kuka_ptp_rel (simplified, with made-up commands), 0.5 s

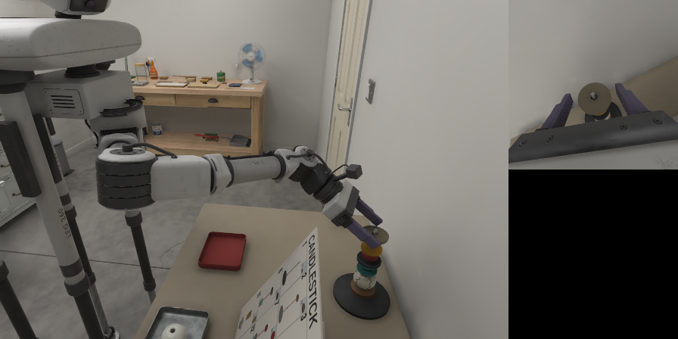R joints 63 101 -97 109 43 -61 -98, 883 -124 203, 79 -24 -57, -28 -96 1, 79. Torso joints 664. Base. Camera 692 -688 617, -12 89 -44, 99 14 0

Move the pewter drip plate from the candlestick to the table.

PTP_REL {A1 0.17, A2 0.71, A3 0.73, A4 0.01, A5 1.09, A6 -0.13, A7 -0.52}
GRIP(48.1)
